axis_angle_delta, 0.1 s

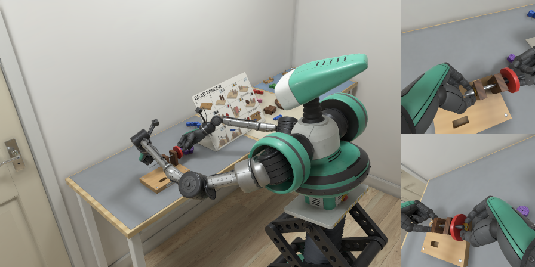R 658 129 879, -16 89 -42, 94 0 -35, 6, tips 15 32 125, 16 62 125, 7 44 67, -10 40 59, -21 40 54. L 657 249 878, -30 -50 -81, -94 0 34, 3, tips 15 -34 124, 16 -58 126, 7 -45 63, -10 -43 55, -22 -42 51. Base. Camera -470 1009 1773, 65 -58 -50, -69 -72 -6

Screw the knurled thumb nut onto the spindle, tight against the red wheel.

right position: 0.1 0.0 0.0; rotation: -0.02 -1.00 -0.02 24.2; gripper: 0.5; thumb: 0.1 0.4 -0.1; index: -0.1 0.1 0.1; middle: 0.0 0.0 0.5; ring: 0.0 0.0 0.5; little: 0.0 -0.1 0.4
left position: 0.0 0.0 0.0; rotation: -0.29 -0.13 -0.95 0.1; gripper: 0.0; thumb: 0.1 -2.0 -0.7; index: 0.4 2.2 -0.9; middle: 0.0 0.0 0.0; ring: 0.0 0.0 0.0; little: 0.0 0.0 0.0
base: 0.0 0.0 0.0
